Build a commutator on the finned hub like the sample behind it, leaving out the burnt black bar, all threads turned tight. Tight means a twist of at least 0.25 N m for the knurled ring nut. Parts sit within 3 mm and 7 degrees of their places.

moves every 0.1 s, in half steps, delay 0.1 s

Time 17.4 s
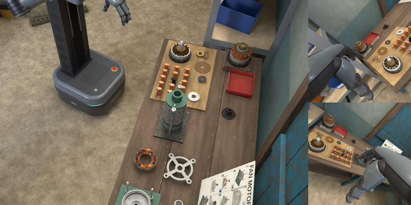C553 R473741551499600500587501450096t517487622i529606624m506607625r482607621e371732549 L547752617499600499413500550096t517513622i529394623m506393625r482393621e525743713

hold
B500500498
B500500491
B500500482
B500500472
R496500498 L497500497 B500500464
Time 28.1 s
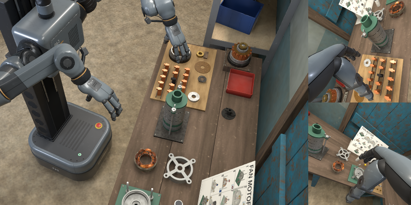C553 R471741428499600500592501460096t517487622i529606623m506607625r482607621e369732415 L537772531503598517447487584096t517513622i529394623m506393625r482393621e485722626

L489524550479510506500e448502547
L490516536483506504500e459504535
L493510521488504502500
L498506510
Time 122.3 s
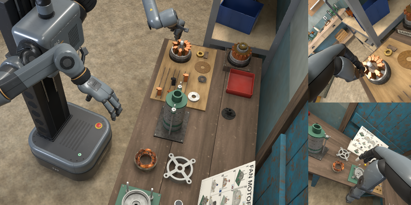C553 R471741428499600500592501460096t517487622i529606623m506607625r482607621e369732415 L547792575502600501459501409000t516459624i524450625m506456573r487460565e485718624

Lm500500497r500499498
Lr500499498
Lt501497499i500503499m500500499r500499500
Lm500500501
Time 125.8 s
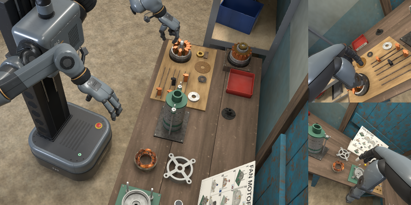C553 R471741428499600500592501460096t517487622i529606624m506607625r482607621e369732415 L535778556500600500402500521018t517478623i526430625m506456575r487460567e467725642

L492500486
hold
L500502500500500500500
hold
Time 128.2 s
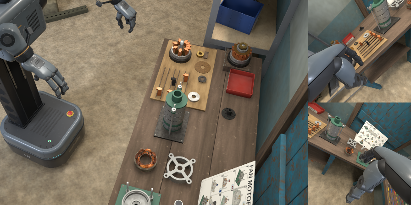C553 R421741449499600500591501460096t517487622i529606623m506607625r482607621e319732437 L483778573500600500408500540018t517478623i526430625m506456575r487460567e416725664

hold
hold
R500502500 L500502500
R498506501e500508500 L498506501e500508500
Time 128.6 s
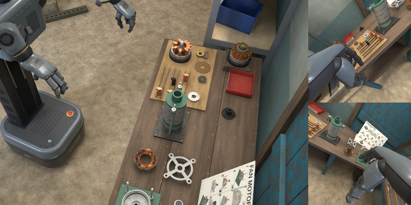C553 R420741450499600500591501460096t517487622i529606623m506607625r482607621e319732437 L482778573500600500408500540018t517478623i526430625m506456575r487460567e416725664

R498514501e500516500 L498516501e500516500
R500524500e500526500 L500526500e500526500
R502534499e500534500 L502532499e500534500
R500542500e500540500 L502540499e500540500
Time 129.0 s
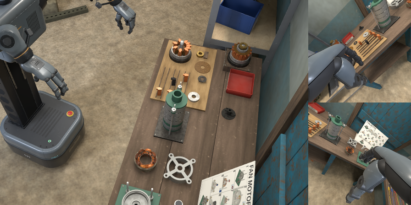C553 R420743450499600500591500460096t517487622i529606623m506607625r482607621e319735437 L482780573500600500408500540018t517478623i526430625m506456575r487460567e416728664

R500548500e496542501 L500548500e500542500
R500552500e494542502 L500552500e500544500
R500548500e496544501 L500548500e500544500
R500546500e497544500 L500546500e500544500
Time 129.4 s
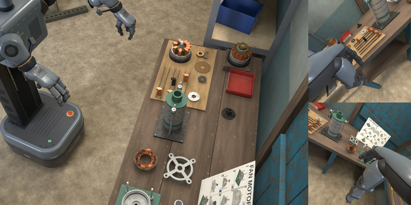C553 R420755450499600500591501460096t517487622i529606623m506607625r482607621e318744438 L482791573500600500408500540018t517478623i526430625m506456575r487460567e417737664

R499544498e500544500 L500542500e500544500
R497542500e500544500 L500542500e500544500
R498542501e500544500 L500542500e500544500
R500544500e500542500 L498544501e500544500
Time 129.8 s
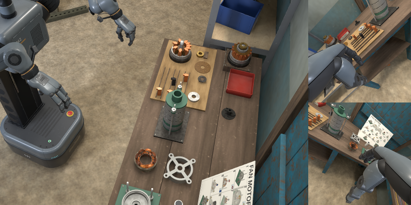C553 R420764450499600500591501460096t517487622i529606623m506607625r482607621e318754438 L482801573500600500408500540018t517478623i526430625m506456575r487460567e417747664

R500540500e500540500 L498542501e500542500
R500538500e500540500 L500538500e500540500
R500540500e500540500 L500540500e500540500
R500540500e500540500 L500540500e500540500
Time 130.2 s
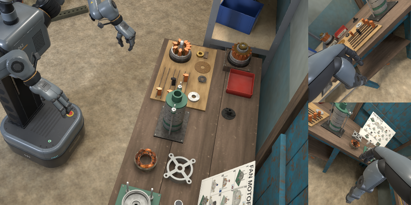C553 R420773450499600500591500460096t517487622i529606623m506607625r482607621e318763438 L482810573500600500408500540018t517478623i526430625m506456575r487460567e417756664

R500538500e500540500 L500538500e500540500
R500540500e500540500 L500540500e500540500
R500540500e500540500 L500540500e500540500
R500540500e500540500 L499540498e500540500
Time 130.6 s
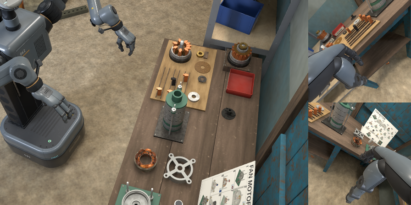C553 R420782450499600500591501460096t517487622i529606623m506607625r482607621e318772438 L482819573500600500408500540018t517478623i526430625m506456575r487460567e417764664

R498538501e502542499 L500538500e500540500
R498538501e500540500 L500538500e500540500
R500538500e500540500 L500538500e500540500
R500540500e500540500 L500540500e500540500
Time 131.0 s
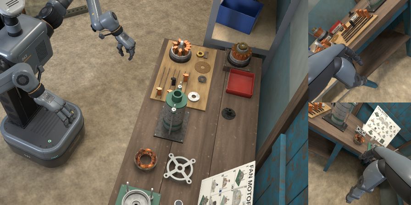C553 R420791450499600500591500460096t517487622i529606623m506607625r482607621e318781438 L482828573500600500408500540018t517478623i526430625m506456575r487460567e417773664

R500540500e500540500 L500540500e500540500
R500540500e500540500 L500540500e500540500
R500538500e500540500 L500538500e500540500
R500538500e500540500 L500538500e500540500
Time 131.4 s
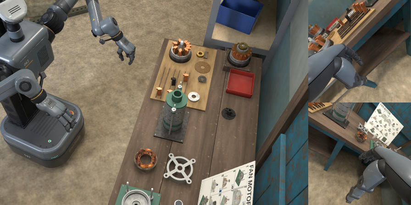C553 R420800450499600500591501460096t517487622i529606623m506607625r482607621e318789438 L482837573500600500408500540018t517478623i526430625m506456575r487460567e417782664

R500536500e503540500 L500536500e498540501
R500528500e506540498 L500528500e498538501
R500518500e506528498 L500518500e498528501
R500508500e502512499 L498510501
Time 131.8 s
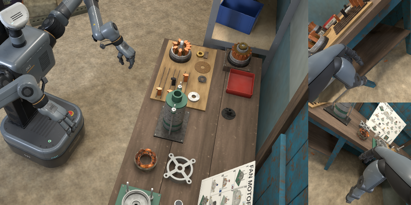C553 R420807450499600500591500460096t517487622i529606623m506607625r482607621e318798437 L482844573500600500408500540018t517478623i526430625m506456575r487460567e416791664

hold
hold
hold
R500502500
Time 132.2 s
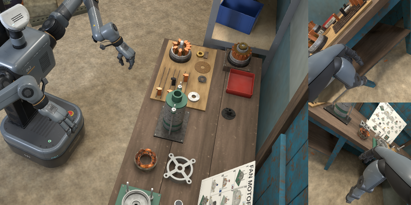C553 R420808450499600500591500460096t517487622i529606623m506607625r482607621e319800437 L482845573500600500408500540018t517478623i526430625m506456575r487460567e416792664

hold
R500504500 L500502500
R500510500e500510500 L500508500e500510500
R500518500e500520500 L500518500e500520500
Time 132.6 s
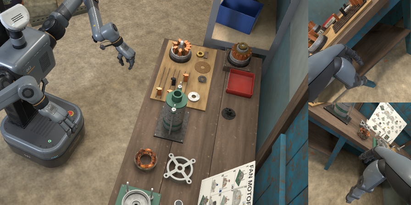C553 R420809450499600500591501460096t517487622i529606623m506607625r482607621e319800437 L482846573500600500408500540018t517478623i526430625m506456575r487460567e416792664

R500526500e500530500 L500528500e500530500
R500534500e500536500 L500534500e500536500
R500544500e498540501 L500542500e500540500
R500550500e494542502 L500550500e502542499
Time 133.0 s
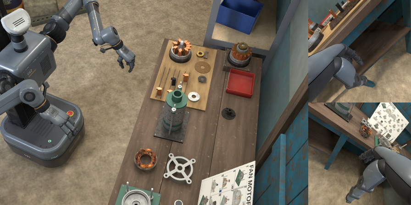C553 R420815450499600500591501460096t517487622i529606623m506607625r482607621e319805437 L482852573500600500408500540018t517478623i526430625m506456575r487460567e416798664

R498550501e494542502 L500550500e502542499
R498548501e496542501 L500548500e500542500
R500542500e498542501 L500542500e500542500
R500540500e500542500 L500540500e500544500
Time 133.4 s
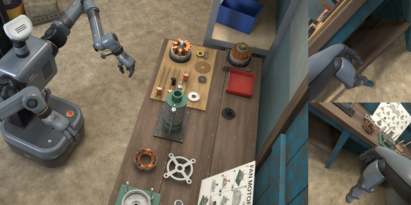C553 R420826450499600500591501460096t517487622i529606623m506607625r482607621e318815438 L482863573500600500408500540018t517478623i526430625m506456575r487460567e416807664

R500540500e500544500 L500542500e500544500
R500544500e500544500 L500544500e500544500
R500544500e500546500 L500542500e500544500
R499546498e500544500 L500546500e500544500
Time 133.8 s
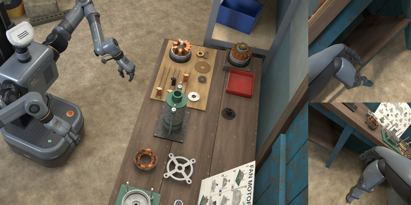C553 R420835450499600500591500460096t517487622i529606623m506607625r482607621e318824438 L482872573500600500408500540018t517478623i526430625m506456575r487460567e416817664

R500546500e500544500 L500546500e500544500
R500544500e500544500 L500546500e500544500
R500544500e500544500 L500544500e500544500
R500542500e500544500 L500540500e500544500
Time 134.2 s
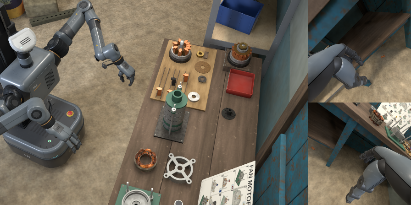C553 R420844450499600500591501460096t517487622i529606623m506607625r482607621e318834438 L482881573500600500408500540018t517478623i526430625m506456575r487460567e417826664

R500540500e502544499 L500540500e500544500
R500540500e500542500 L500542500e500544500
R500546500e498544501 L500546500e500544500
R500544500e500546500 L500544500e500544500
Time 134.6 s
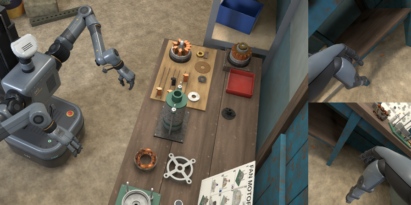C553 R420853450499600500591500460096t517487622i529606623m506607625r482607621e318843438 L482890573500600500408500540018t517478623i526430625m506456575r487460567e417836664

R500544500e500546500 L500544500e500544500
R500546500e498544501 L500546500e500546500
R498546501e498546501 L500546500e500546500
R500544500e500546500 L498544501e500546500
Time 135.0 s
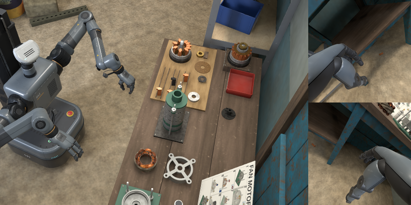C553 R420865450499600500591501460096t517487622i529606623m506607625r482607621e318853438 L482902573500600500408500540018t517478623i526430625m506456575r487460567e417846664

R500542500e502546499 L500542500e500544500
R500538500e502544499 L500540500e500542500
R500532500e504542499 L500530500e500540500
R500522500e504532499 L500522500e498532501
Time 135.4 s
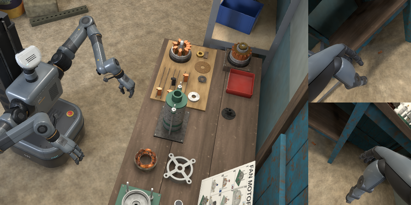C553 R420873450499600500591501460096t517487622i529606623m506607625r482607621e318863437 L482910573500600500408500540018t517478623i526430625m506456575r487460567e416855664

R500514500e502518499 L500514500e500518500
hold
hold
hold
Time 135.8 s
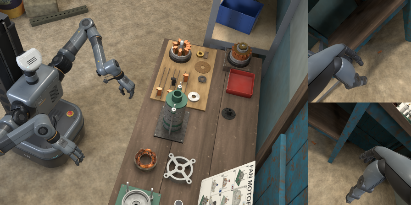C553 R420876450499600500591500460096t517487622i529606623m506607625r482607621e319867437 L482912573500600500408500540018t517478623i526430625m506456575r487460567e416860664

hold
hold
L500522500500498500500t500504501i500496500
L503544500498494501500t500509501i501490500
R500500500 L507568502493480503500t500514500i501485500
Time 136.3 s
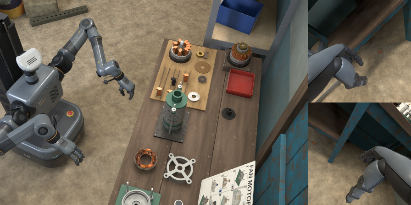C553 R420876450499600500591500460096t517487622i529606623m506607625r482607621e319867437 L482916573500600500408500539021t517479624i526429625m506456575r487460567e417860664

L508584504487468506500
L507594502482460507500
L508596504479452506500
L505598503478450505500
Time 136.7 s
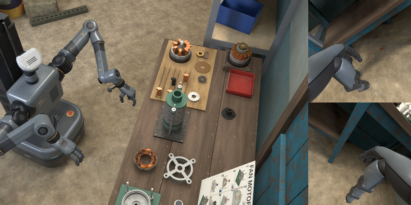C553 R420876450499600500591501460096t517487622i529606623m506607625r482607621e319867437 L484934573497599489401498515039t517492623i527415625m506456575r487460567e421862663

L505596503478450502500e540516476
L507596505477450500500
L507596502478450498500
L505598503478450498500
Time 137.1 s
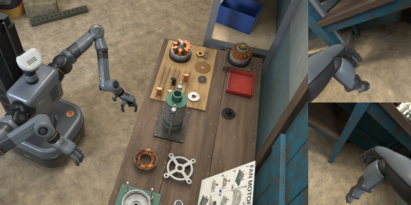C553 R420876450499600500591500460096t517487622i529606623m506607625r482607621e319867437 L485955573502596472402496478040t517492623i527415625m506456575r487460567e429865658

L505596503478450495500
L505596503479450493500e540576470
L503594500480452491500e531596475
L501580502484460490500e515598483
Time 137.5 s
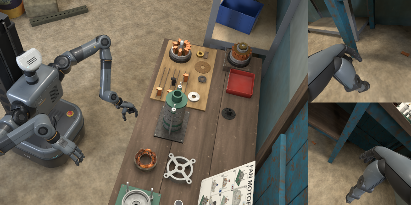C553 R420876450499600500591500460096t517487622i529606623m506607625r482607621e319867437 L487976573518590461417493445040t517492623i527415625m506456575r487460567e439878651

Re502502499 L502564499488468492500e492608499
L502556499489472493500e470620511
L502564499490470490500e454638506
L503572497489464486500e435656493
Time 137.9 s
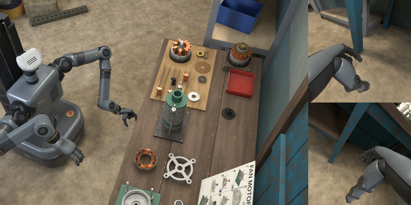C553 R420876450499600500591501460096t517487622i529606623m506607625r482607621e319867437 L488990573533585459432491427040t517492623i527415625m506456575r487460567e438901650

L507580499489460486500e416664472
L520586499487458484500e405658445
L532586498489460483500e406638421
L543580499494472489500e430598415
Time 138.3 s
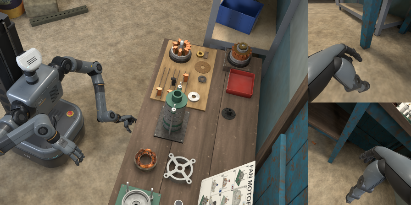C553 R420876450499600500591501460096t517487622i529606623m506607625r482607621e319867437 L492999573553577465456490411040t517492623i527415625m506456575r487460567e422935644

L549566497498486494500e461560423
L543548496e482532443
L532530495e492518461
L518512493e497508480
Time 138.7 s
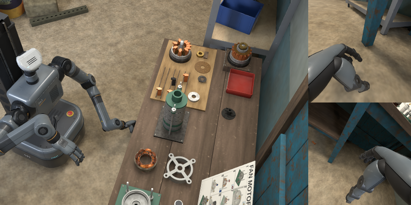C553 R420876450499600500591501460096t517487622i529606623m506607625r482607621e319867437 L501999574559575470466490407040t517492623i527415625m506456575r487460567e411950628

L506502495e499502493
hold
hold
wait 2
B504500498
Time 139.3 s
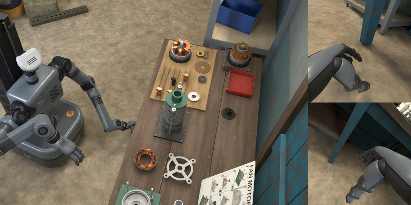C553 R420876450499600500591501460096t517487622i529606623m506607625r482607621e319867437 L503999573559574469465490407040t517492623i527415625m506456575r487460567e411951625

B515500492
B530500485
B543499478
B552499473
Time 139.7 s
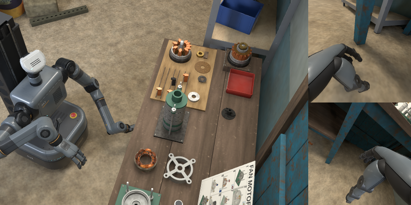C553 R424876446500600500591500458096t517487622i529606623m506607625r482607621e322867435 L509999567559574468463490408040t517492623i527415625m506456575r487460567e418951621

R499500498 B558498470
B560498470
L499500498 B558498471
B551499476
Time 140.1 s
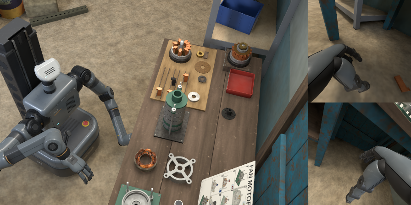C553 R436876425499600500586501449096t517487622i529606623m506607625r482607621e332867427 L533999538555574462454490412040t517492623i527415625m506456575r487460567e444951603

B541499481
R500498503 L500500503 B528499487
B514500493
L501498502
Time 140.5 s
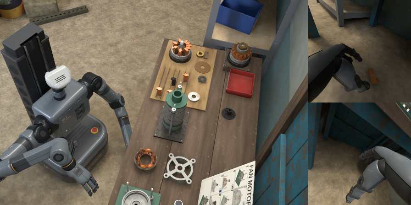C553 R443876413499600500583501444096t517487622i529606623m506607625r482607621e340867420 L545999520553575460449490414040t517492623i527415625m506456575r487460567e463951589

hold
R500500500
hold
hold
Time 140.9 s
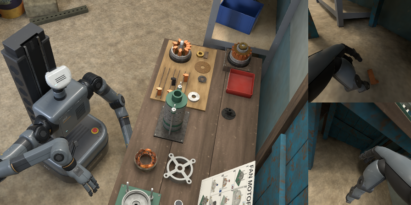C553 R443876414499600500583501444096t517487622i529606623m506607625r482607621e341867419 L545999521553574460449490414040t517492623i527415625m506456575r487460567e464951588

L508510494e495506484
L516522487e490510465
L520530484e491510453
L520530484e492508452
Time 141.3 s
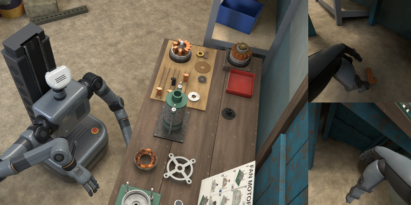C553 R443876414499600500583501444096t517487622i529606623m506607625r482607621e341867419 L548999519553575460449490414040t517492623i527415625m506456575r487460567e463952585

L520530484498500501500e496506450
L520528484e497502448
L520526484
L516524487
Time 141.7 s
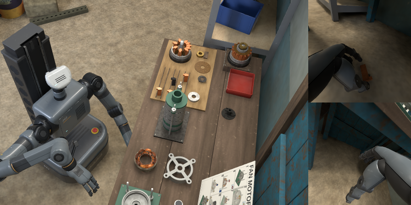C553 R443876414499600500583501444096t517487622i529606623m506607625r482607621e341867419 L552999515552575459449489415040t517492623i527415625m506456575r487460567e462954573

L511512494
L504502499
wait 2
Lt500494500i499505500
hold
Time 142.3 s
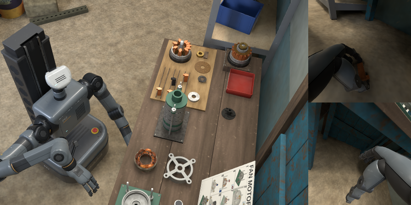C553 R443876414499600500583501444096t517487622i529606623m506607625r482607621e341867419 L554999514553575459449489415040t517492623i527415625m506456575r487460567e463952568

hold
Lt500497500i499505500
Lt500498500i499505500
Lt500498500
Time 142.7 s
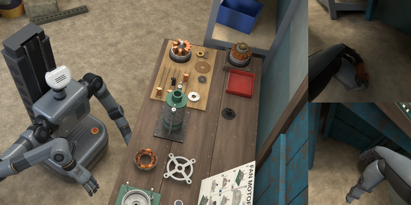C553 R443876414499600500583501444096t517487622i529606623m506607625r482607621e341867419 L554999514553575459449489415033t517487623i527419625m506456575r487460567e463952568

Lt500502500i499505500
Lt500501500i500501500
Lt501497500i500505499m500500499r500500499
Lt501491500i500508499m500500497r500500497
Lt500490499i499509498
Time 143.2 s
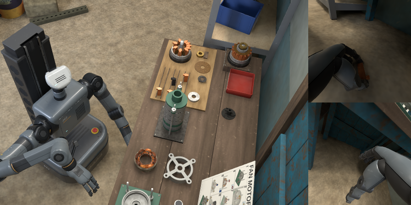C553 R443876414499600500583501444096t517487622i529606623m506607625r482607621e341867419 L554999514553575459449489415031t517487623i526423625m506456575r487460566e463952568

Lt500490499i499510499m500500497r500500497
Lm500500497r500500497
Lm500500497r500500497
Lm500500497r500500497
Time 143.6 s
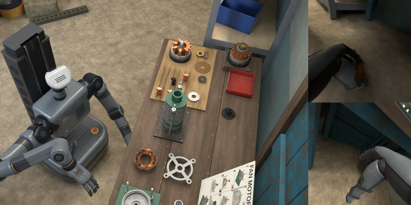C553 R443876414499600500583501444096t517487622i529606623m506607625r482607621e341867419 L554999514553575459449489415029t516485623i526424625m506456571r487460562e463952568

hold
Lt501491499i499510498m500500497r500499497
hold
L500502500
L500504500m500500497r500499498
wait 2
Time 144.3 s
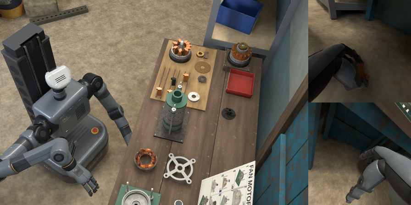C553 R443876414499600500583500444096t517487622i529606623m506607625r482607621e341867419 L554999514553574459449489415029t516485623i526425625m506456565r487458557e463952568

L498498501
L495492504
L495486504
L497480505
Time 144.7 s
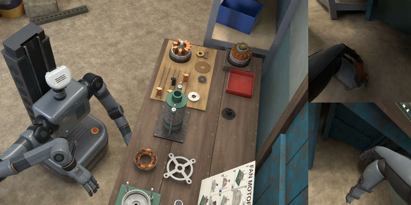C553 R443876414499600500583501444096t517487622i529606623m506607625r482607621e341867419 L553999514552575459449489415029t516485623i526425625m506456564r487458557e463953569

L494478505
L491476505
L492476506
L495476507
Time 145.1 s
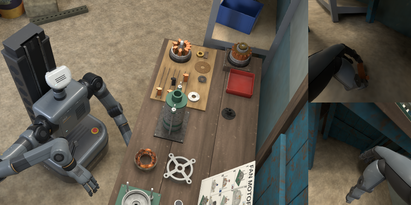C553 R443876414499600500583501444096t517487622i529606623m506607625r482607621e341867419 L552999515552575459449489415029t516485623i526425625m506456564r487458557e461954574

L497486503
hold
hold
B499500501
Lt503490499m500499499r500499500 B492500504
